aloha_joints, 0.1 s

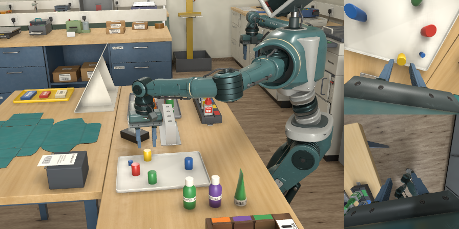R joints 131 95 -112 122 -83 107 -96, 308 -418 191, 0 0 -100, -82 -58 0, 52. L joints 96 82 -104 88 -89 82 -48, 409 522 69, 0 0 -100, 81 59 0, 42. Torso joints 392. Base. Camera -236 1572 650, 43 -83 -36, -89 -45 -2
[1.670, 1.431, -1.811, 1.536, -1.548, 1.433, -0.840, 0.38, 2.281, 1.656, -1.953, 2.131, -1.440, 1.875, -1.677, 0.47, 0.392, 0.000, 0.000, 0.000]

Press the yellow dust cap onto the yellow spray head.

[1.667, 1.432, -1.811, 1.540, -1.554, 1.424, -0.839, 0.38, 2.281, 1.655, -1.953, 2.131, -1.440, 1.875, -1.677, 0.47, 0.392, 0.000, 0.000, 0.000]
